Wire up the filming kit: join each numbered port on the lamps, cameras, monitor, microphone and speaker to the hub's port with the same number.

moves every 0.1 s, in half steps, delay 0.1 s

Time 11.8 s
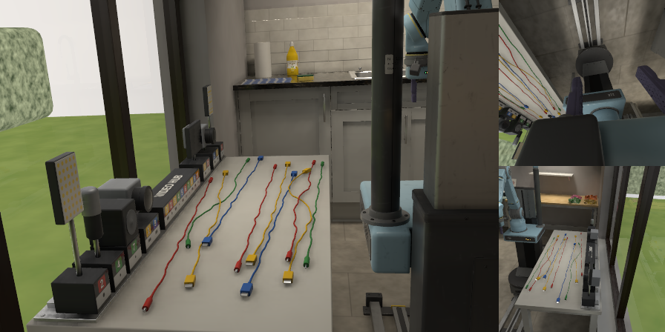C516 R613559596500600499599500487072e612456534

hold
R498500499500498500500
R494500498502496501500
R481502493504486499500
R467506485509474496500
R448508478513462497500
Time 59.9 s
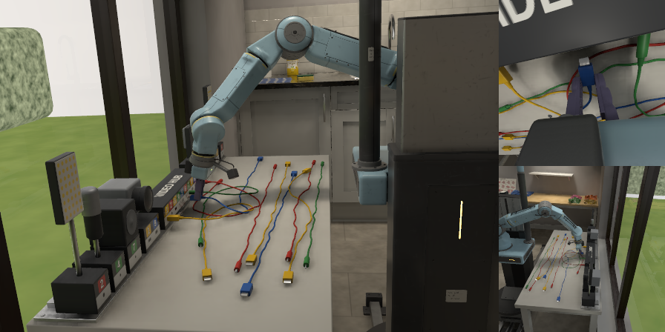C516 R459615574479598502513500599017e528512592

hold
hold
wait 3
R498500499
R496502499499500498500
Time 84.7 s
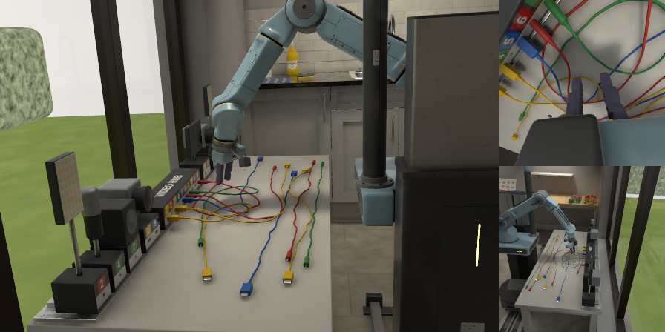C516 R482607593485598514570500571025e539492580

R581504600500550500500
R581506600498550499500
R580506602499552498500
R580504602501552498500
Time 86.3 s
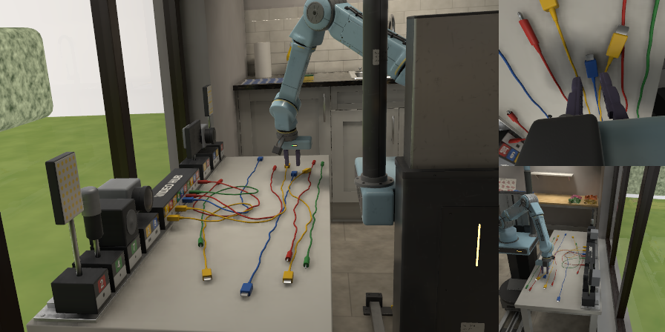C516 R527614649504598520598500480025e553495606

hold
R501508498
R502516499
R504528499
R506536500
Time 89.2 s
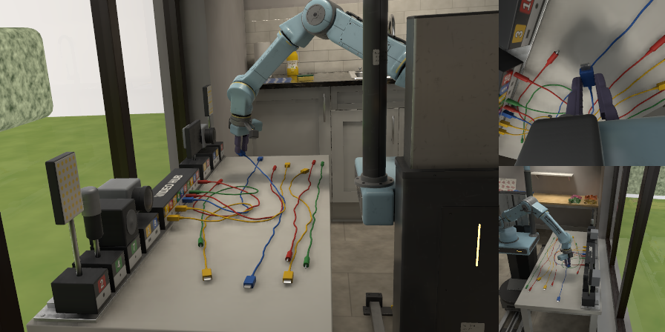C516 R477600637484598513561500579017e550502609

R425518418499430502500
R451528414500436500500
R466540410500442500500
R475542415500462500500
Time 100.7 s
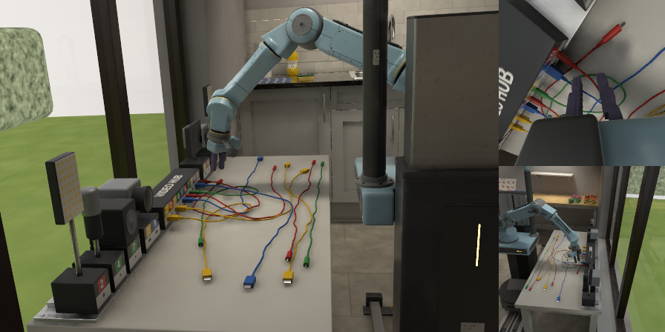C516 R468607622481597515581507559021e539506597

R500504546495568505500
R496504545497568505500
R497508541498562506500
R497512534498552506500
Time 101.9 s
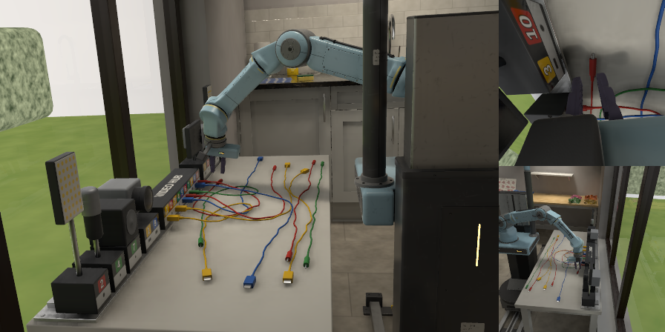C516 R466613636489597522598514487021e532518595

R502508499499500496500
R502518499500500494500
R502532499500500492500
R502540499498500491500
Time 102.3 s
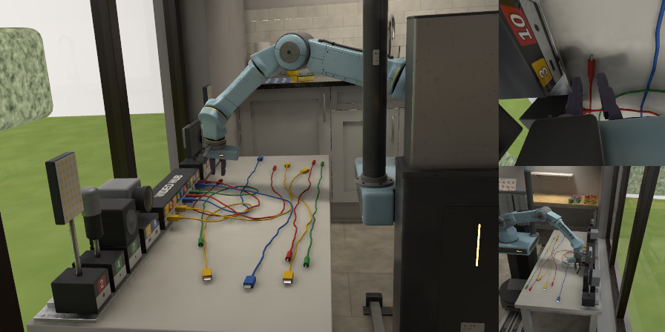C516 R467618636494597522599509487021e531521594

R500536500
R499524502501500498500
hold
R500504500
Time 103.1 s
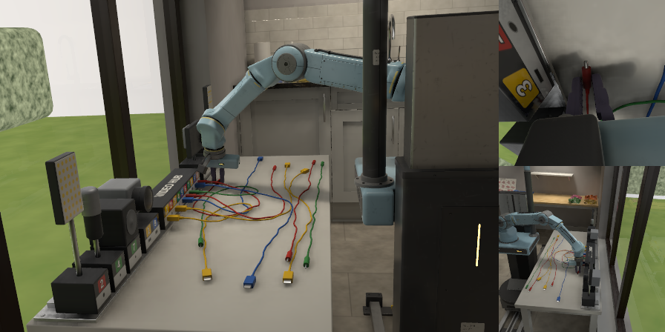C516 R467623636496598522599507487011e529527595

hold
hold
hold
hold
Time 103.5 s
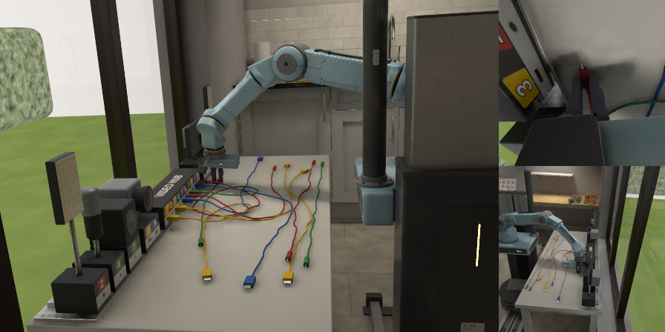C516 R467623636496598522599507487010e529527595

R502484501
R506468500
R508452500500496500500
R509444505500488500500
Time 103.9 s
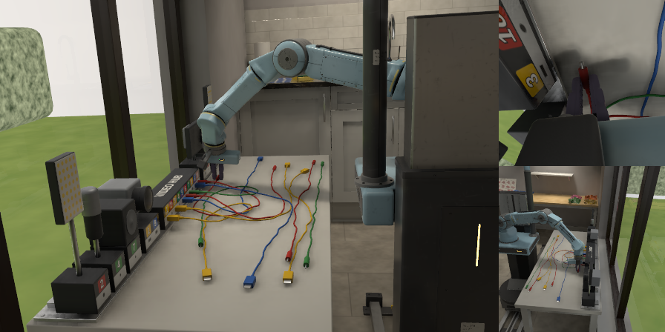C516 R468616636496598522599507488010e531521594

R511448511501470498500
R514460516499450496500
R515482521499440496500
R514496525501436498500
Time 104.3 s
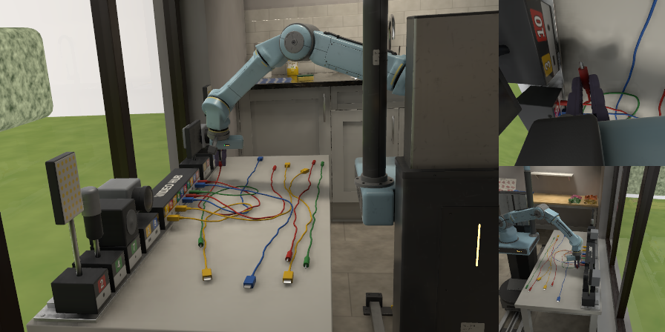C516 R471608640490598518596505527010e537513600

R510502525502432499500
R508500525503432497500
R506502524503432497500
R506502524503432497500
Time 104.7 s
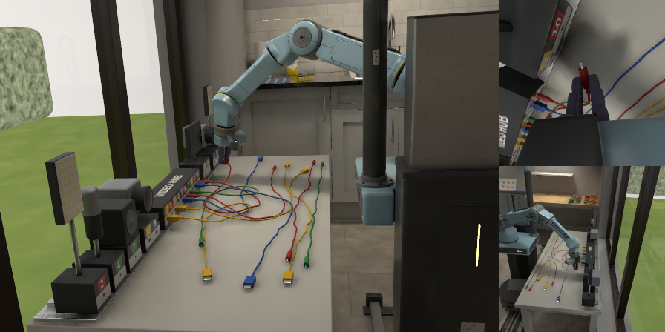C516 R473608646483598513569502572010e543514610

R508502525502432499500
R508504525502434499500
R502510523502438499500
R497520520502446499500
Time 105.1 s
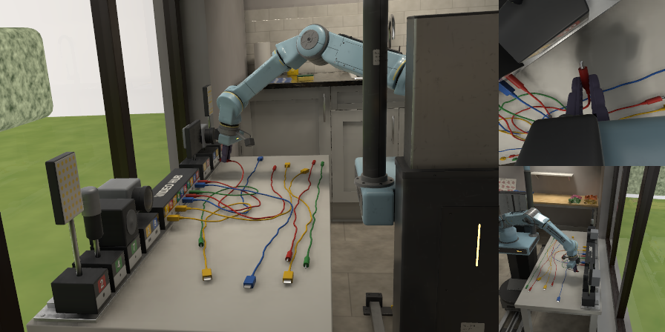C516 R473609650480598506532501595010e549519619

R488526515502464499500
R482530512500480500500
R480528505500492500500
R487522503
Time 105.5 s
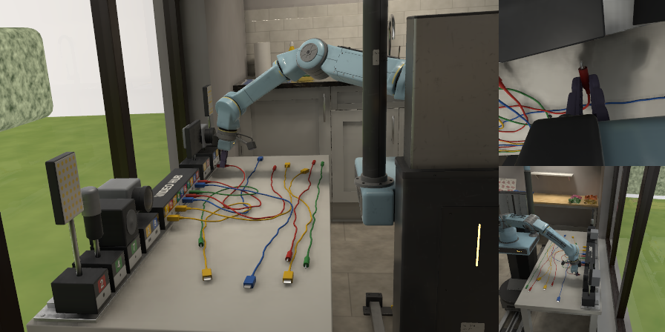C516 R470615653480598502514500599010e547529621

R492512500
hold
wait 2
R498500499
R494500500
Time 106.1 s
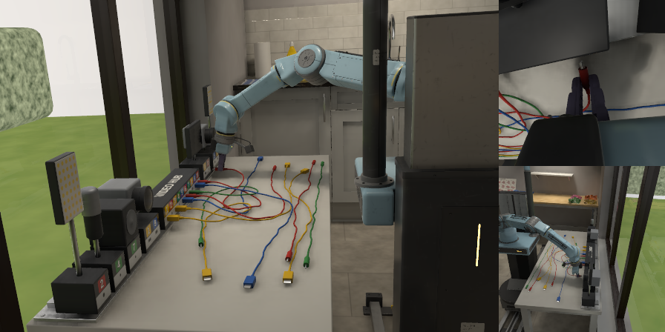C516 R469617653479598503514500599010e546531620

R492500500500498500500
R490500499
R487498501
R485500502
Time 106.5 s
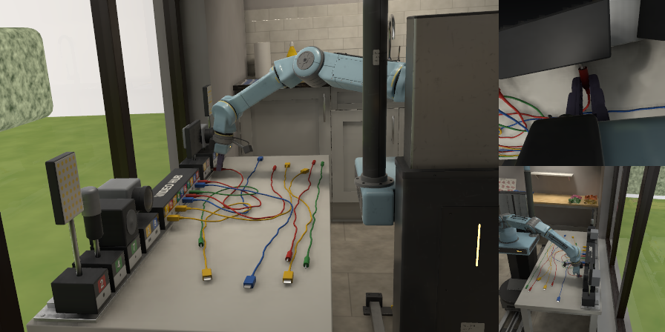C516 R467617653479598503513500599010e545534619

R485500502
R485500502
R483500502
R481500501
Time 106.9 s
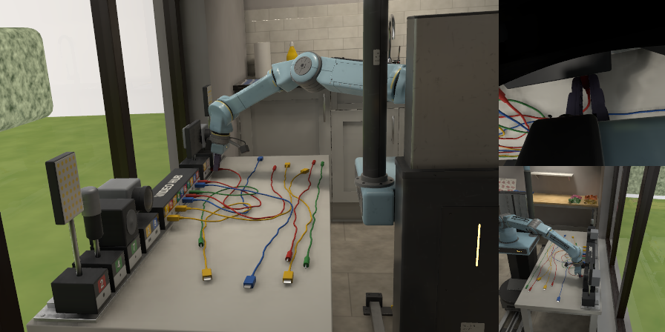C516 R465617653480598502513500599010e542538618

R481500501
R483500502
hold
R494500500
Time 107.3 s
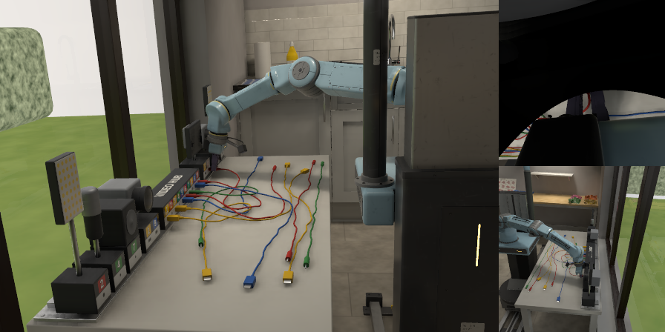C516 R463617653481598502513500599010e541539617

R498500499
R502500499
R504500499
hold
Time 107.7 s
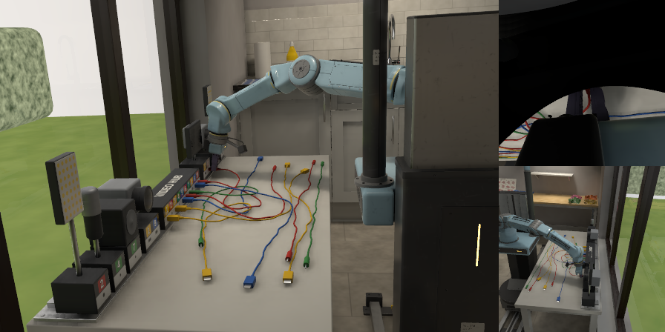C516 R463617653479598503513500599010e542538618

hold
R502498499499500498510
R502498499499500498507
R502500499500500500500
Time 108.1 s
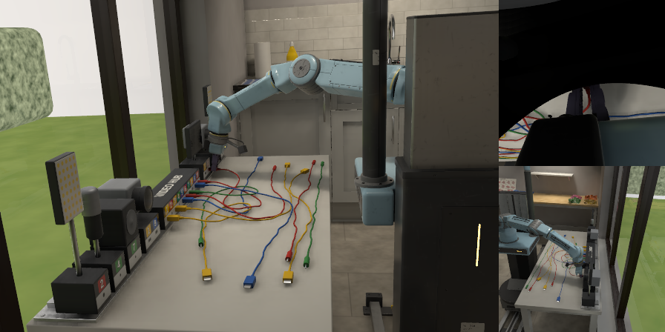C516 R464617653480598502513500599015e542538617

R502500501
R502498501
R502488499
R506478500
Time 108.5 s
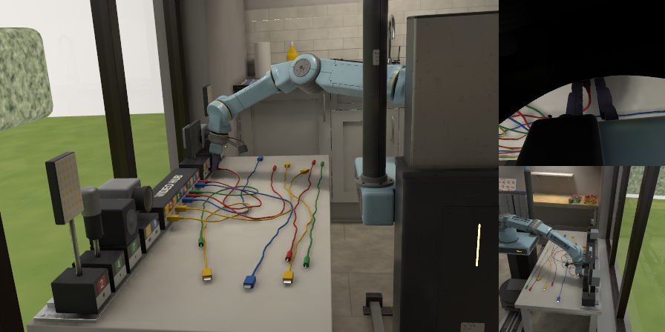C516 R464616653480598503513500599017e543536618

R511464499500506500500
R515458498499514502500e524450511
R524462496501530504500e527436507
R532474498502548507507
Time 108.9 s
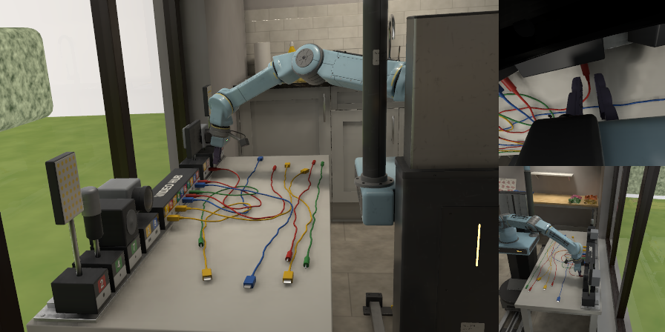C516 R467609653479598504521500598017e547525619

R534488497502562507500
R535500499502568507500
R535506499504568507500
R535504499507568506500
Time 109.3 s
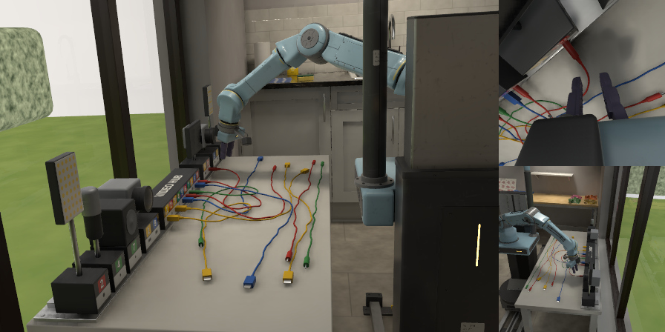C516 R475607652479596517563500578024e547512614

R538504498507570506500
R538506498507572504500
R540506498507572504500
R538504498508568502500
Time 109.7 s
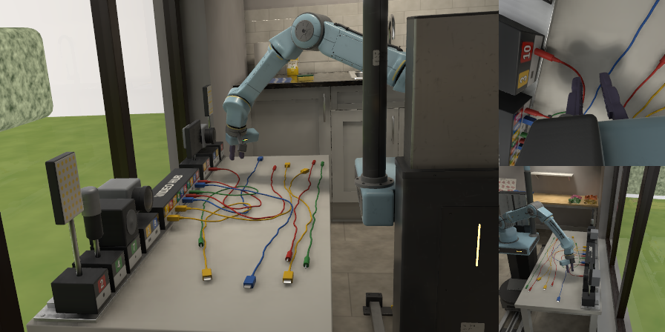C516 R484608652490594533596500528024e541507601

R537504500506564502500
R532504498506558500500
R521504497504540499500
R511502497502520499500
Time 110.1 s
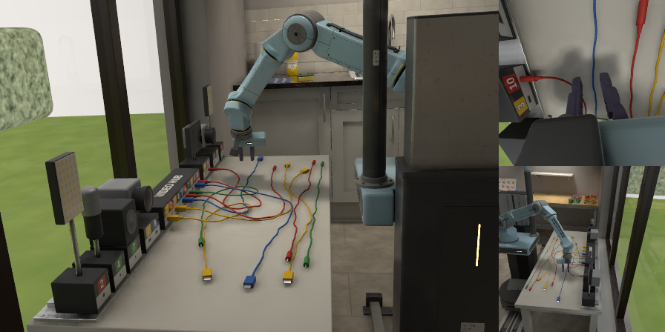C516 R491609652504592538599500489024e536507593

R506502500501508498500
hold
R498500499500500500500
hold
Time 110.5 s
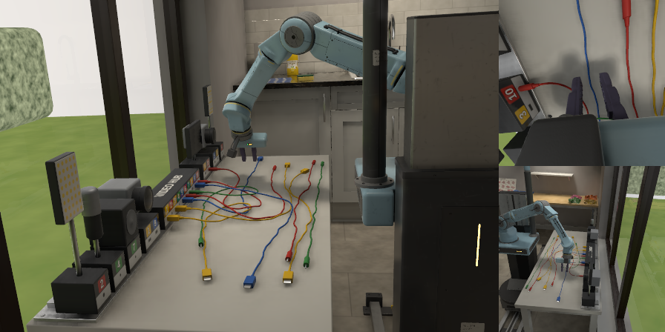C516 R492609652507592538599500483024e535508592

B501500500
B508500500
B519500500
B532500500
B544500500
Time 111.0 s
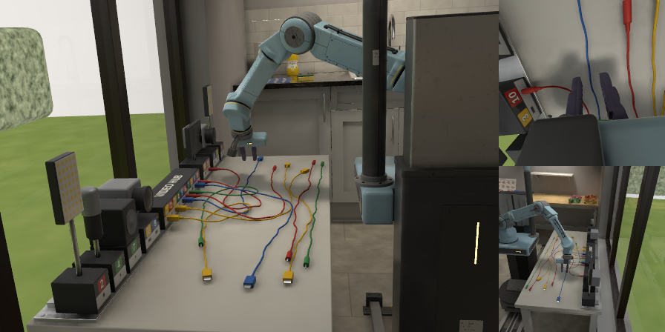C516 R492609657507592539599500484024e536508600

B553500500
B558499500
B558499500
B557500500
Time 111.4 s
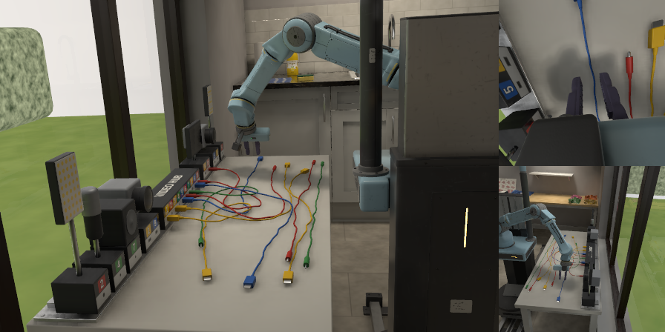C516 R496609684506592539599500484024e540508624

B552500500
B545500500
B533500500
B521500500
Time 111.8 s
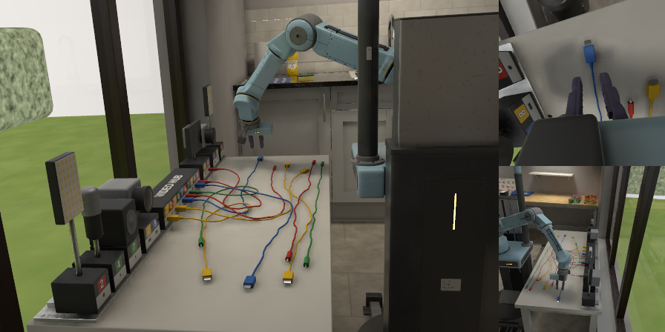C516 R499609702507592538599500484024e543508644

B509500500
hold
hold
hold
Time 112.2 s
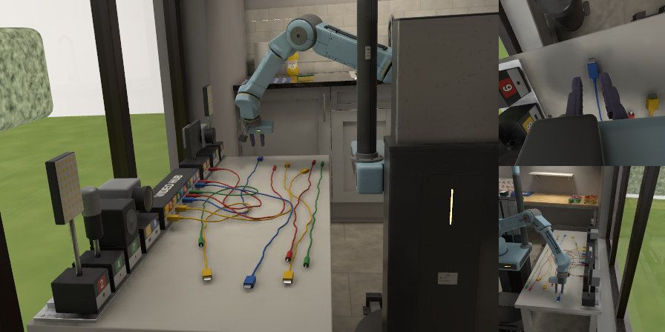C516 R499609706506592538599500484024e543508646

hold
hold
R502518499
R507538498
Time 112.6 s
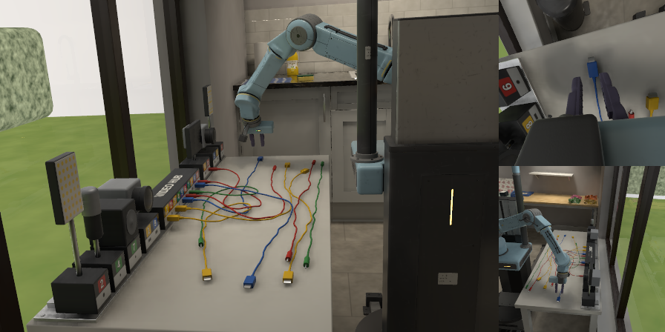C516 R499609706506592539599500484024e542509646

R507554498500502500500
R505558497
R504546499
R502528501
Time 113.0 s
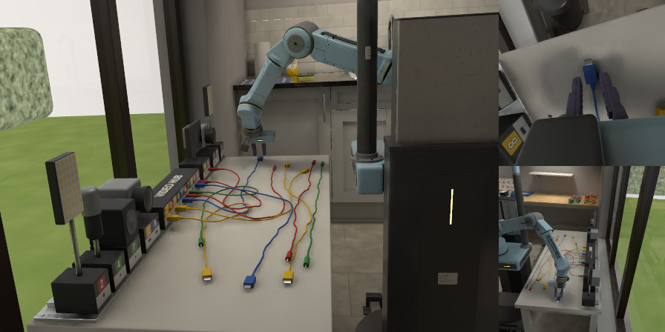C516 R501622705507592538598500483024e539516647

R500510500
hold
R500502500500500500475
hold
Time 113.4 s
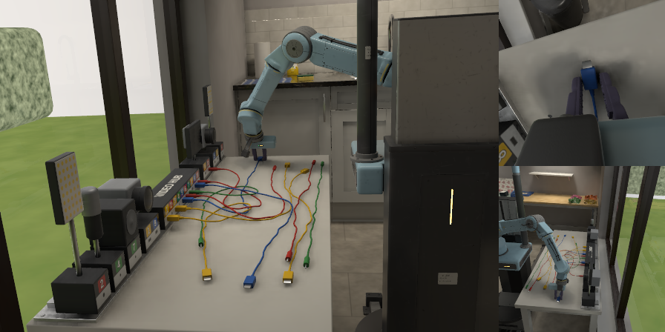C516 R501623705507592539598500483024e539517647

hold
hold
hold
hold
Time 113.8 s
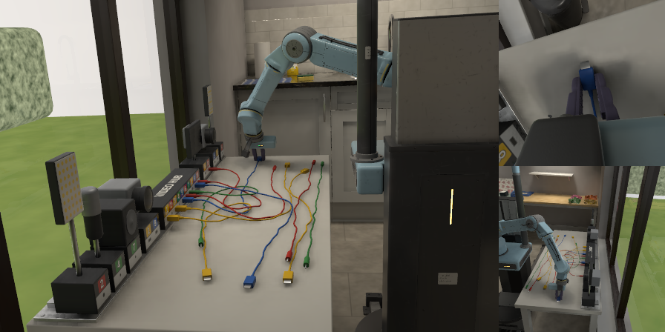C516 R501623705507592539598500483018e539517647

hold
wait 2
R500488500
R498472499500498500500
R494446500500494500500
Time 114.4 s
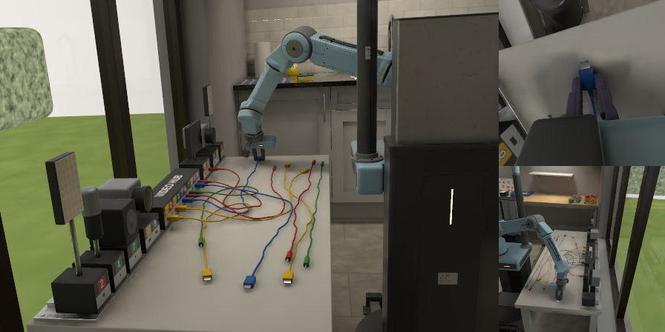C516 R501621705507592539599500483018e540515647

R489430503500488500500
R479422503500470500500
R466426503500450500500
R458442503500438500500
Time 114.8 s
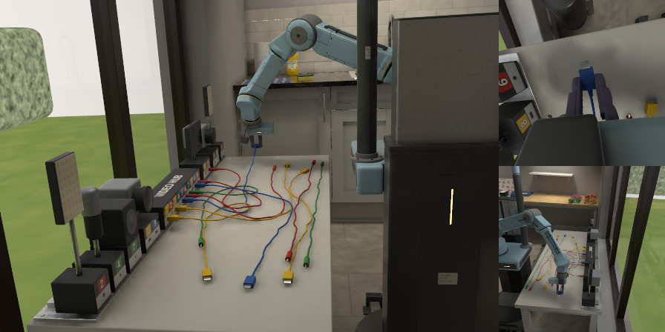C516 R497606706500592539600500501017e546504648

R457462499500432500500
R454484477500430500500
R454500456500430500500
R451514443502430501500
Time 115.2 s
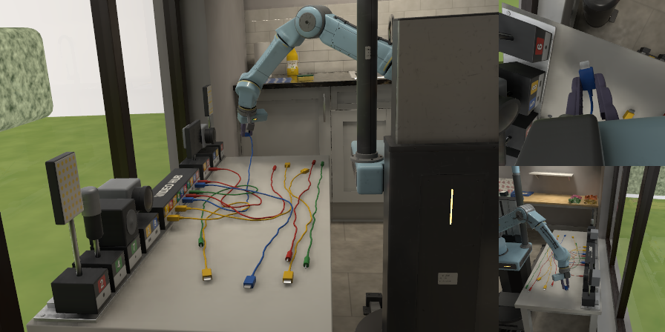C516 R485599701478592532583500556017e552500654

R454520440500430500500
R461532436500430500500
R472540436500432500500
R476546434500436500500
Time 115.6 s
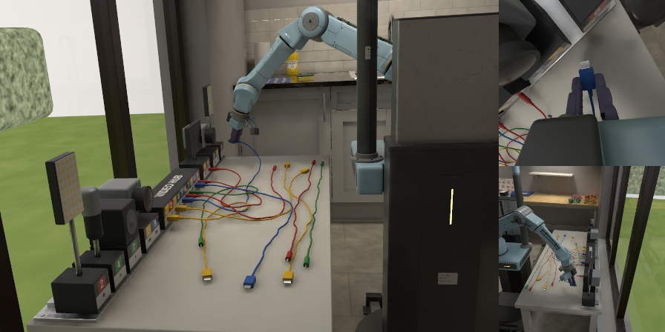C516 R477606687465592517543499590017e554505661

R477544438500444500500
R481542456500464500500
R484538473498482499500
R491526487
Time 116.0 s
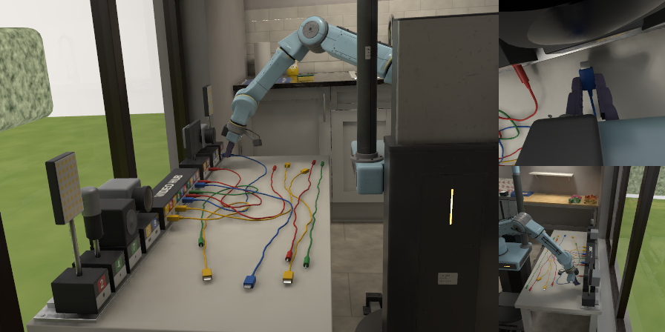C516 R472615677462592506514500599017e552513665

R495514497
R498506499
hold
hold
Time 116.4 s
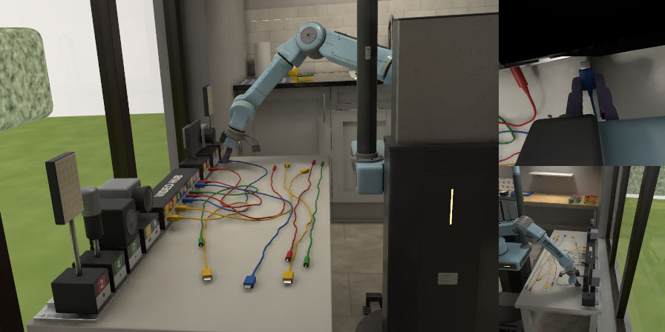C516 R472617677462592505514500599017e552515665

hold
hold
hold
R501500498
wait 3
R498500499501500502500
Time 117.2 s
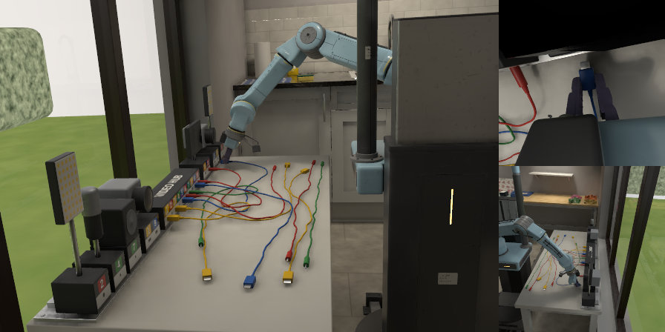C516 R472617676461592505514500599017e551515665

R494498500
R492498500
R491500502
R489500501
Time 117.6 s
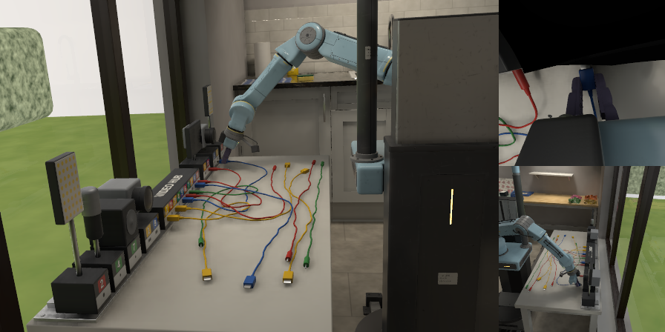C516 R470616676461592506514500599017e551516665

R487500503
R485500502
R487502501
R485500500
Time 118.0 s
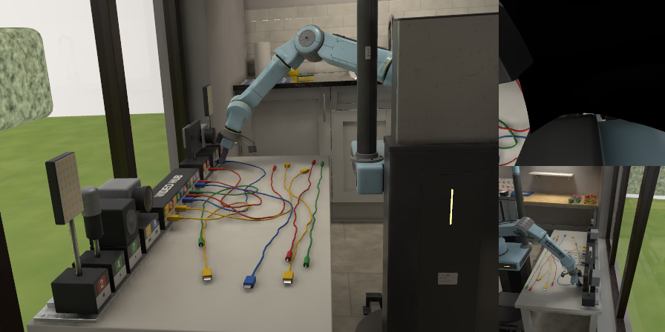C516 R468617677461592506514500599017e550518665

R481500501
R483500502
R485500502
R492500500
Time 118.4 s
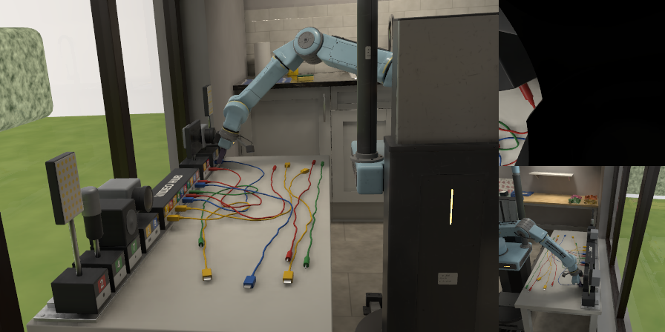C516 R466617677462592506514500599017e549519665

R494500500501500504500
R498500499
R504500499
R505498497
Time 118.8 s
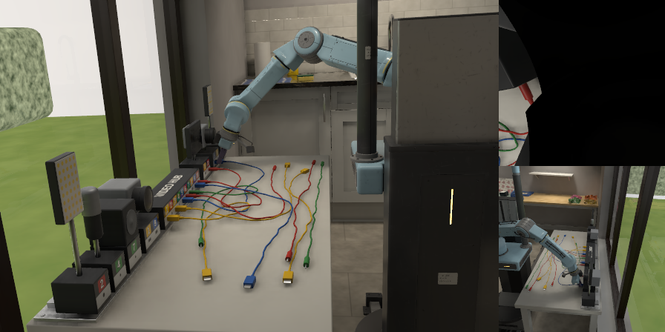C516 R466617677460591506514500599017e549518664

hold
hold
R505498497501500498510
R505498497501500498507
hold
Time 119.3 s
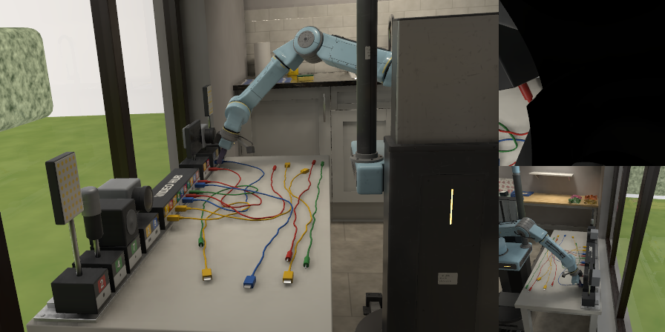C516 R467617677460592506514499599025e549518664

hold
R502494501
R504484499
R509470498498502499500e515476504
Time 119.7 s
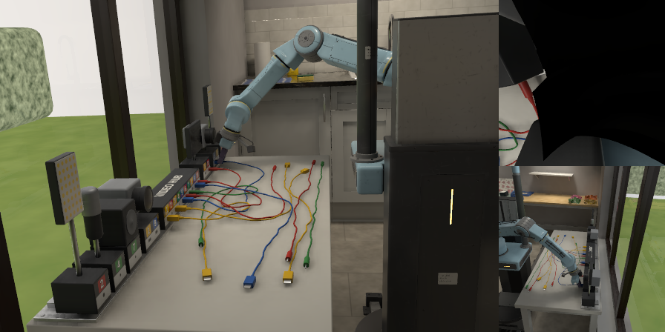C516 R467615677460592506514499599025e550516664

R516460496498508499500e517462498
R528460495499522498500
R543468493499540496500
R556482490498554493493
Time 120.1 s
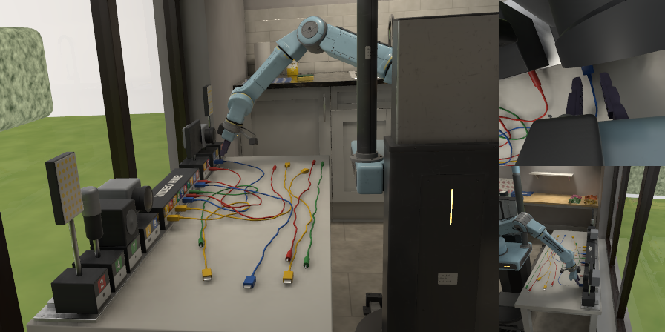C516 R472608676463592510526500596025e552505659

R563496490496564493500
R564504492494568492500
R565506490494568492500
R567506491493570494500
